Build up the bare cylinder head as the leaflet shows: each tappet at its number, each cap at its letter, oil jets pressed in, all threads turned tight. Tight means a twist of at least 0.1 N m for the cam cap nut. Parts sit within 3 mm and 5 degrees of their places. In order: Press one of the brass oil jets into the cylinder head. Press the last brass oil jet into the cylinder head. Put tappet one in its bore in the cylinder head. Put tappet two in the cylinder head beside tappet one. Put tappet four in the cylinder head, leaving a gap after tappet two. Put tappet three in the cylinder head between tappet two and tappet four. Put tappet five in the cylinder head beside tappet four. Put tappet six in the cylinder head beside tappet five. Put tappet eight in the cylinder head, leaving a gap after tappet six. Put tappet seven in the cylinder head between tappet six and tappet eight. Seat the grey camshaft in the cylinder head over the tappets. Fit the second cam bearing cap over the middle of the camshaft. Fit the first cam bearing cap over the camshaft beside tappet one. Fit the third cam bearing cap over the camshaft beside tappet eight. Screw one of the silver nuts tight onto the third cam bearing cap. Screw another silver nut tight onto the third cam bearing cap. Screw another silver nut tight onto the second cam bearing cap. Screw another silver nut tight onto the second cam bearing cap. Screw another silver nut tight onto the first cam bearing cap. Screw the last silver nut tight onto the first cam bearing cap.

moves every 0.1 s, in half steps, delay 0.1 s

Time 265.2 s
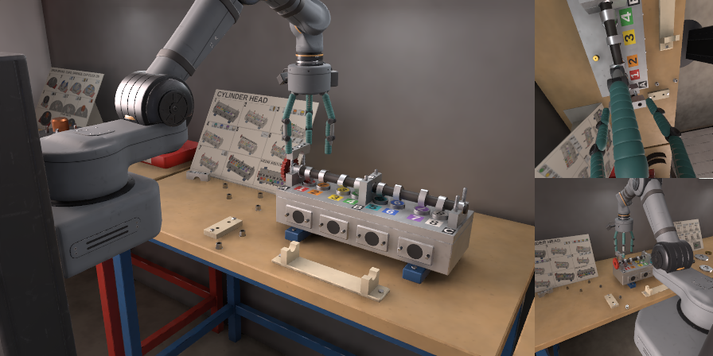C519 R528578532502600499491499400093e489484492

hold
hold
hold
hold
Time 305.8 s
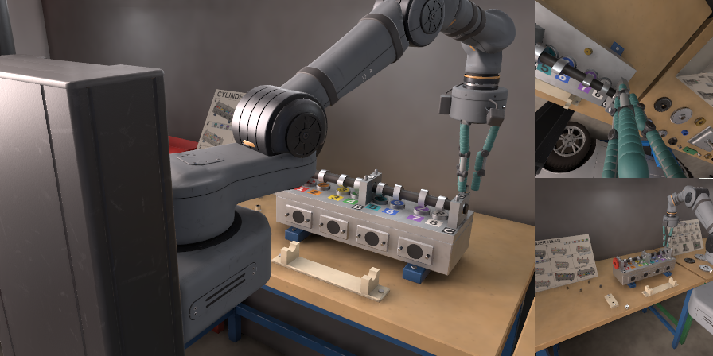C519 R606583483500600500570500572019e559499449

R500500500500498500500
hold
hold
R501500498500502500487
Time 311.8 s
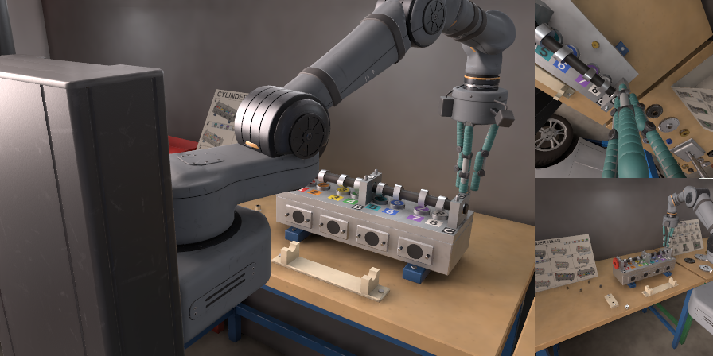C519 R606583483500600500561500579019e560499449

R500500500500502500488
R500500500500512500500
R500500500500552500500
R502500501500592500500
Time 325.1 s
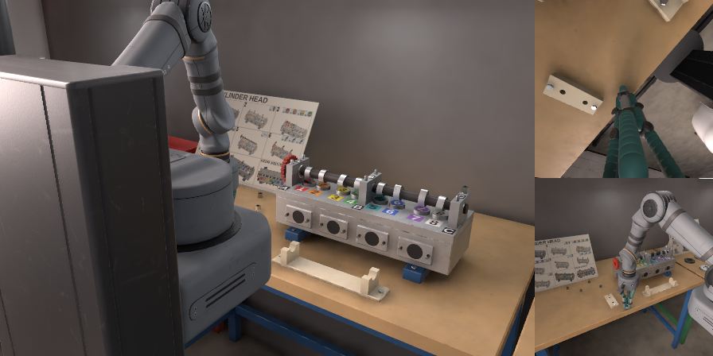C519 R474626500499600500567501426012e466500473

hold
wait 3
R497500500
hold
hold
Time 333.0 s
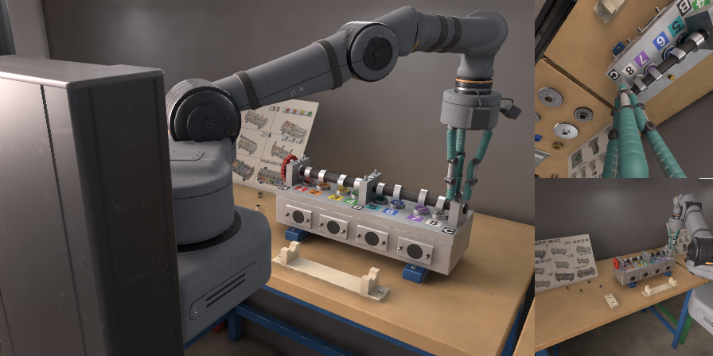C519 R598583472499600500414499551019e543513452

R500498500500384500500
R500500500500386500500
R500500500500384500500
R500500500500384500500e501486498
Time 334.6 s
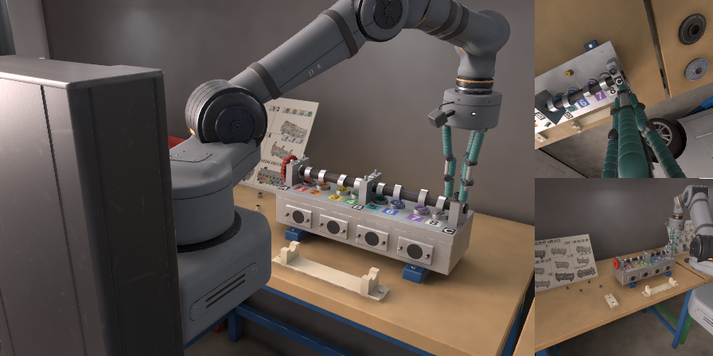C519 R598583472499600501598501481019e545497450

R500500500500384500500
R500500500500384500500
R500500500500392500500
R500498500500432500500
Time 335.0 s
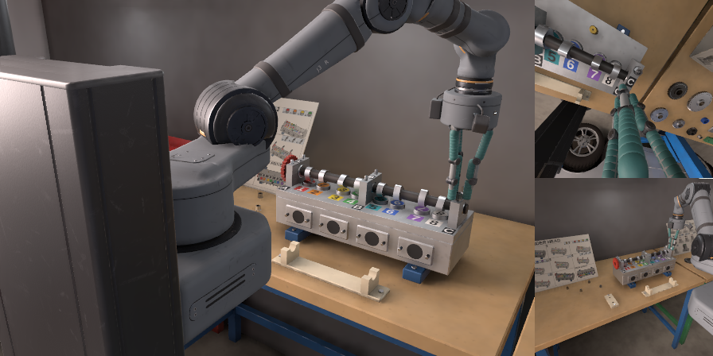C519 R598583472499600501578500563019e546494449

R500500500500476500500
hold
hold
R500500500500504500487
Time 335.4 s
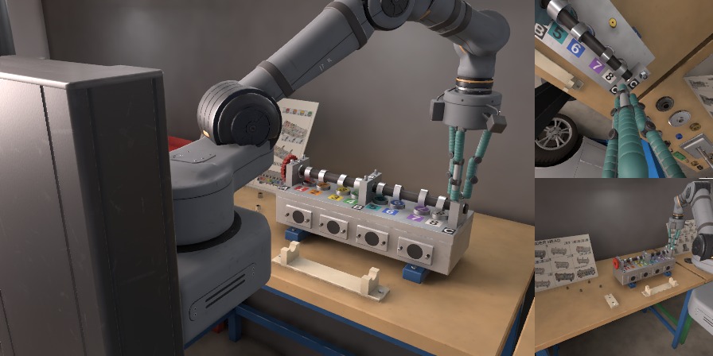C519 R598583472499600501564500577019e547493449

R500500500500512500500
R500500500500552500500e496512505
R500500500500592500500
R499500502500610500500
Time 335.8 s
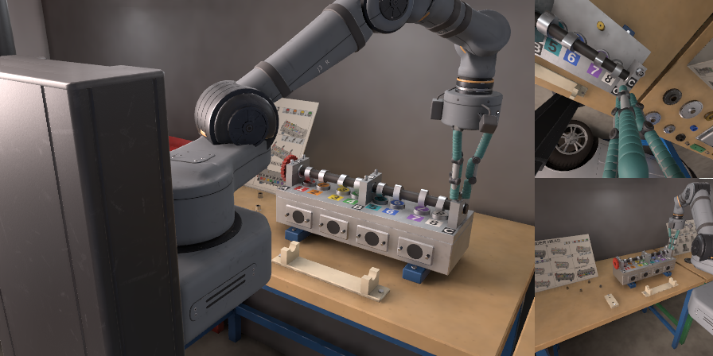C519 R598583472499600501582500557013e546494449

R499500502500616500500
R499500502500616500500
R497500500500616500500e493516505
R497500500502616501500
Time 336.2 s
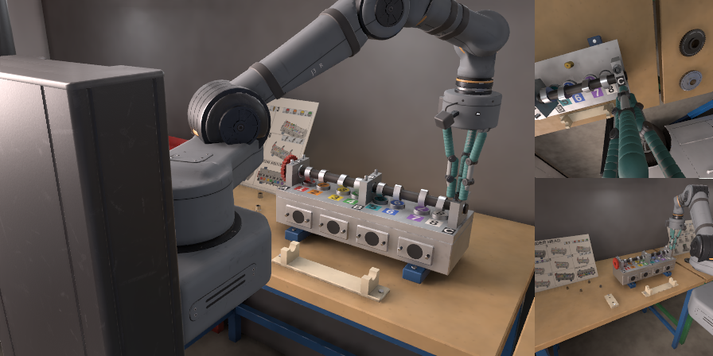C519 R598583472499600500597501475012e545497450

R497500500502614501500
R497500500500616500500
R497500500500616500500e496520505
R497500500500616500500
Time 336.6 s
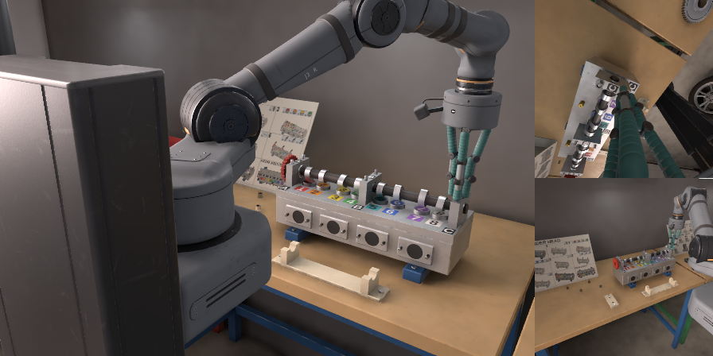C519 R598583472499600501544501410012e544500451

R497500500500614500500
R497500500500614500500
R497500500500614500500
R497500500500616500500e497524503
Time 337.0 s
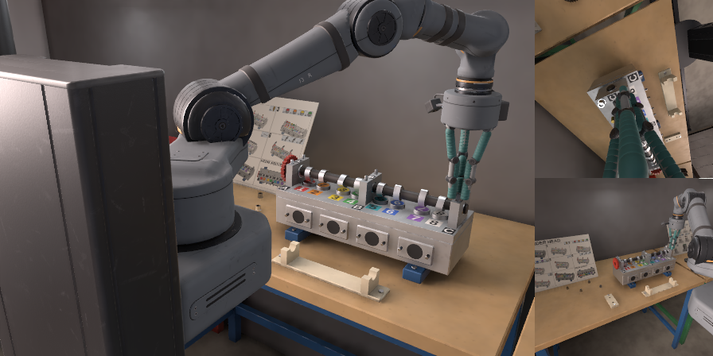C519 R598583472499600500460500408012e544504451

R497500500500616500500
R497500500500614500500
R497500500500616500500
R497500500500616500500
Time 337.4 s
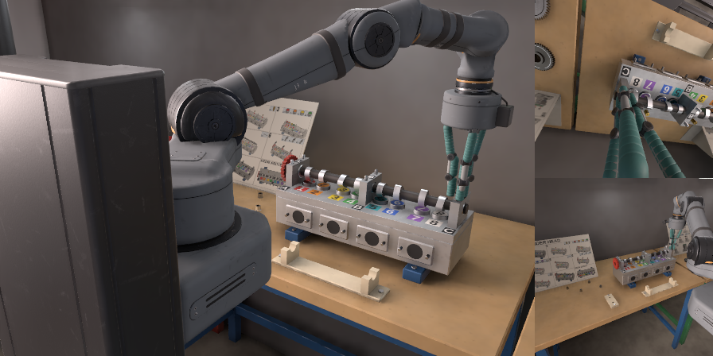C519 R598583472499600500404500471012e543508452

R497500500500614500500
R497500500500614500500
R497500500500616500500e500528503
R497500500500616500500
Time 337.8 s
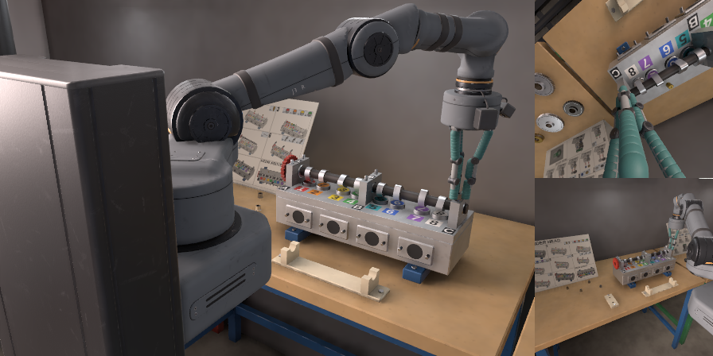C519 R598583472499600500416499554012e543511452

R497500500500608500510
R497500500500570500507
R498500499500520500500
R501500498500458500500
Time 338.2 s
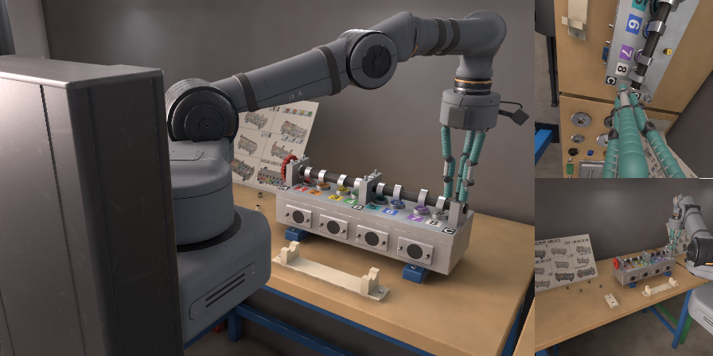C519 R598583472499600500464499593022e543516453

R503500500500408500500
R501500498500388500500
R500500500500384500500
R500500500500384500500e501482498
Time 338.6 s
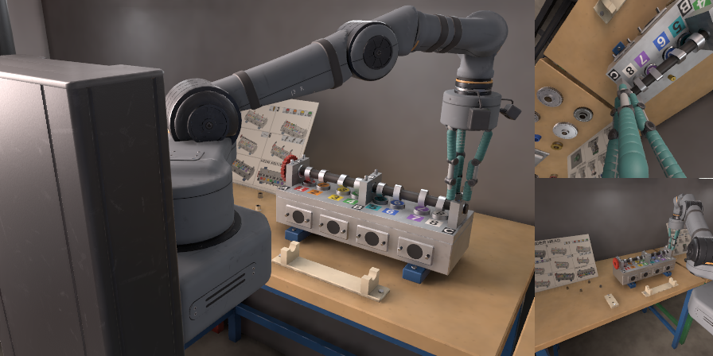C519 R598584472499600500414499551019e543513452

R500498500500384500500
R502498501500384500500
R500500500500384500500
R500500500500384500500e498488499
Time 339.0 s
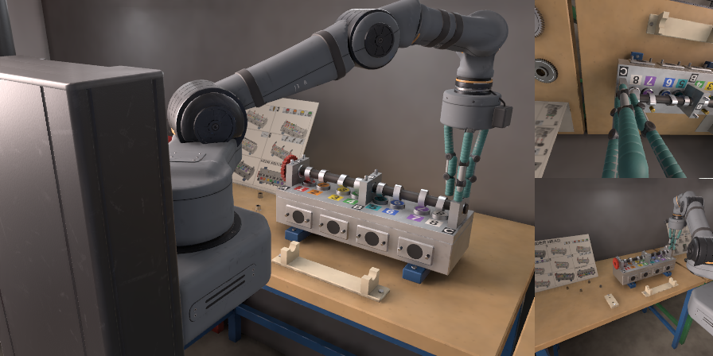C519 R598583472499600500406499467019e543508452

R500500500500386500500
R500500500500386500500
R500500500500384500500
R500500500502382501500
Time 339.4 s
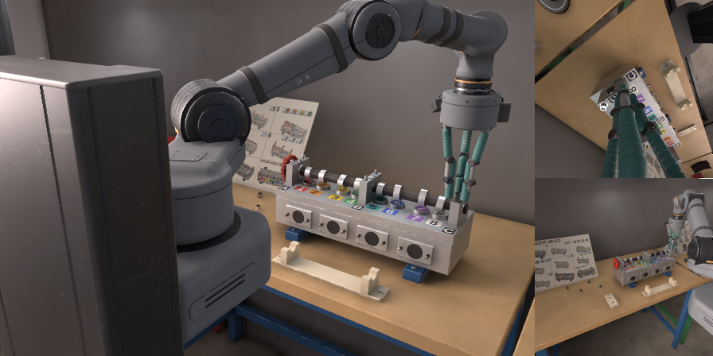C519 R598584472500600500465500407019e543505452

R500500500502384501500
R501500498500386500500e503488497
R500498500500384500500
R499500502500384500500
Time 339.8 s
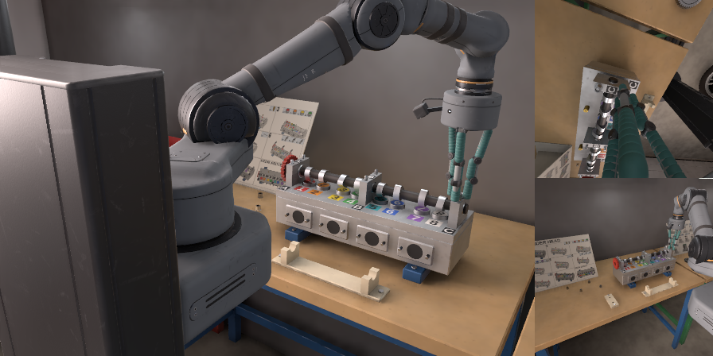C519 R598584472499600501549501413019e544501451

R500500500500386500500
R501500498500386500500
R501498498500384500500e507492498
R500500500500384500500
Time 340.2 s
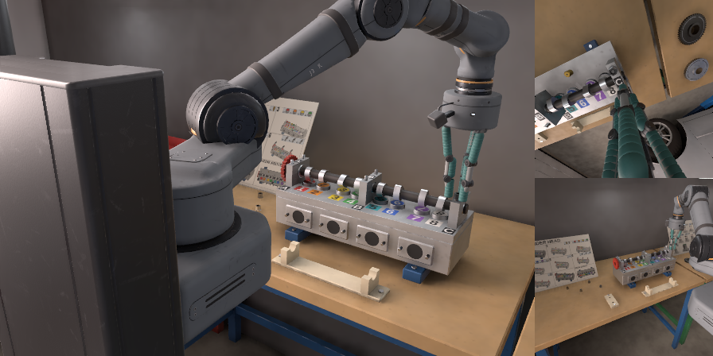C519 R598583472499600501598501481019e545497450

R499500502500384500500
R499500502500384500500
R500500500500392500500
R501500498500434500500
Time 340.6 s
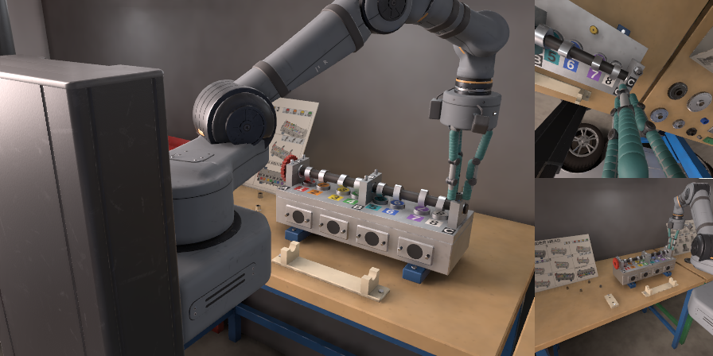C519 R598583472499600501578500563019e546494450

R500500500500476500500
hold
R500500500
R501500498500502500487
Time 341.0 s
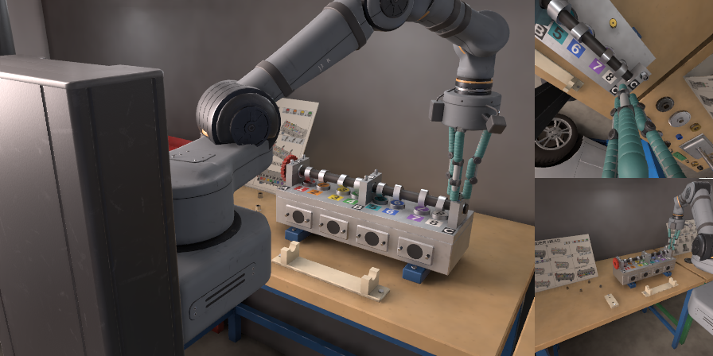C519 R598583472499600501564500577019e547493449

R501500498500504500500
R500500500500512500500
R499500502500550500500
R499500502500592500500e492516506
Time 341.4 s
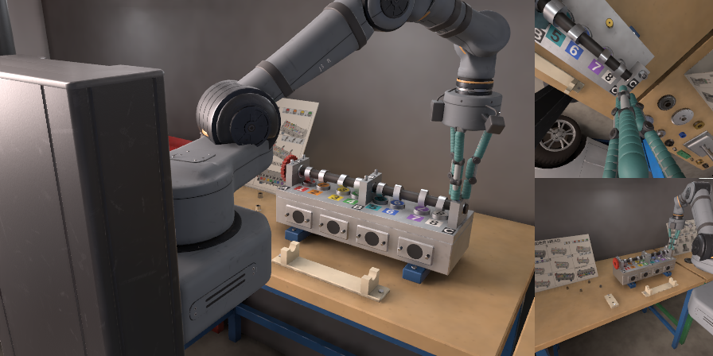C519 R598583472499600501570500571013e547493449

R499500502500612500500
R499500502500616500500
R499500502502614501500
R499500502502614501500
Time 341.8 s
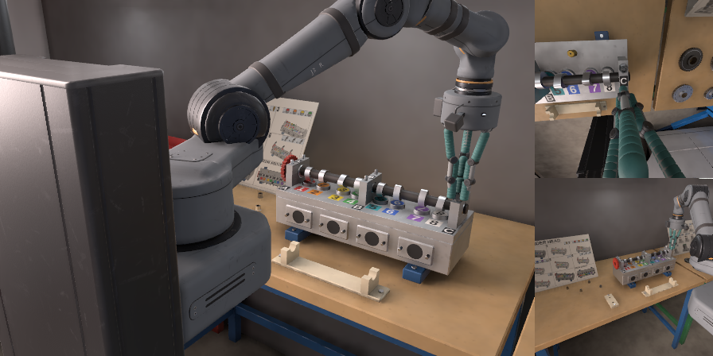C519 R598584472499600500600501496012e545497450

R499500502500614500500
R497500500500616500500e495516503
R497500500500614500500
R497500500500614500500
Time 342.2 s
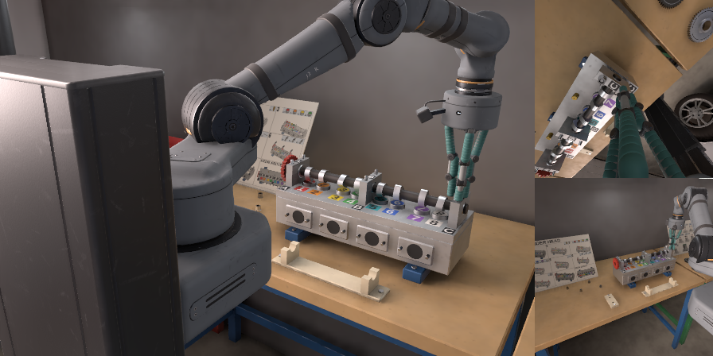C519 R598584472499600501562501422012e545499451

R497500500500616500500e495518503
R497500500500616500500
R497500500500616500500
R497500500500616500500
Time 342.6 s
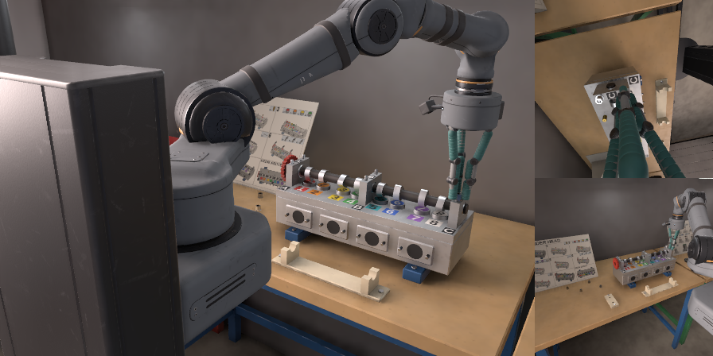C519 R598584472499600500481500402012e544503451

R497500500500616500500e493522502
R497500500500614500500
R497500500500614500500
R497500500500616500500
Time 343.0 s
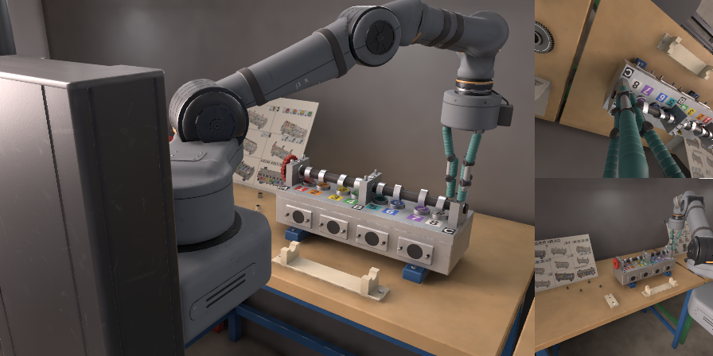C519 R598584472499600500413500451012e543507452

R497500500500616500500
R497500500500614500500
R497500500500614500500e499524502
R497500500500614500500
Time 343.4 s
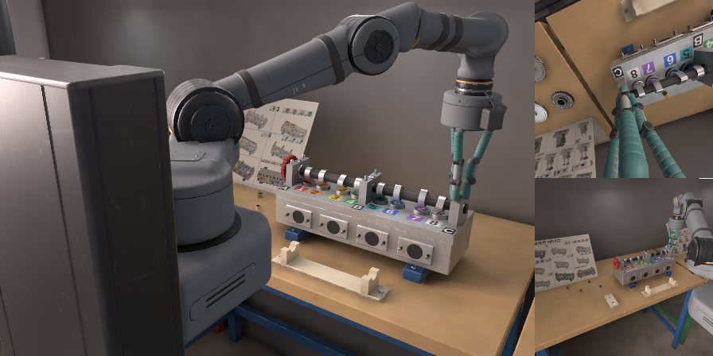C519 R598584472499600500406499535012e543510452

R497500500500616500500
R497500500500608500510
R497500500500570500507
R498500499500520500500
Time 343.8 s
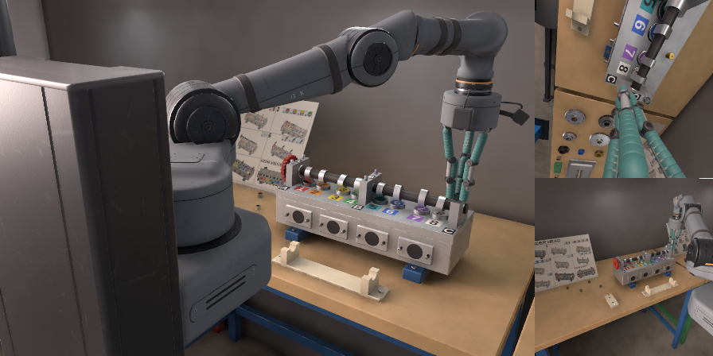C519 R598584472499600500460499592016e543515452

R501500498500458500500
R501500498500408500500e503490500
R502500501500386500500
R500500500500384500500
